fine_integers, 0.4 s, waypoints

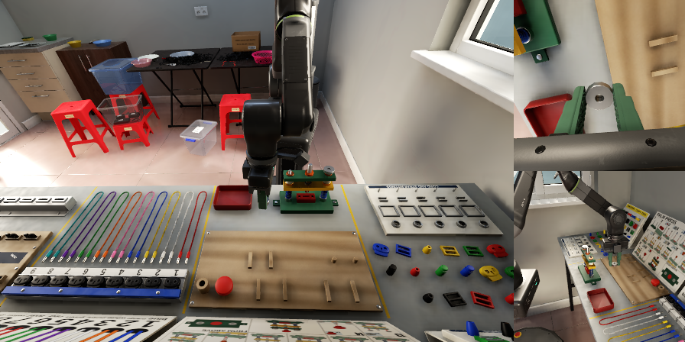R 551 73 884, 1 0 -100, 99 16 1, 28. Base. Camera 929 207 1318, -71 -28 -64, -33 94 -5
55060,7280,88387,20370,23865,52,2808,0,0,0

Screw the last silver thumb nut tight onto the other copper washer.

47747,10021,92387,17744,25944,-3,0,45,5,3
